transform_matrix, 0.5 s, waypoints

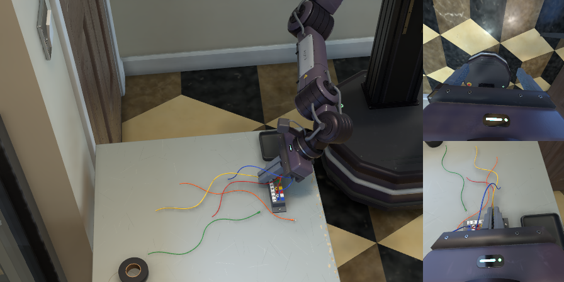R 593 -574 794, 0 -68 -73, -100 0 0, 3. L 373 -41 729, 0 0 -100, 0 -100 0, 110. Camera 1499 -743 2027, -64 4 -77, 9 100 -3
right matrix: -0.004 -1.000 -0.002 0.593 -0.731 0.005 -0.682 -0.574 0.682 -0.001 -0.731 0.794; gripper: 0.003
left matrix: 1.000 0.001 -0.002 0.373 0.001 -1.000 0.003 -0.041 -0.002 -0.003 -1.000 0.729; gripper: 0.110

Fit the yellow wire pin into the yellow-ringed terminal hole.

right matrix: -0.001 -1.000 0.001 0.594 -0.901 0.000 -0.433 -0.572 0.433 -0.001 -0.901 0.796; gripper: 0.004
left matrix: 1.000 0.002 -0.003 0.373 0.002 -1.000 0.003 -0.040 -0.003 -0.003 -1.000 0.729
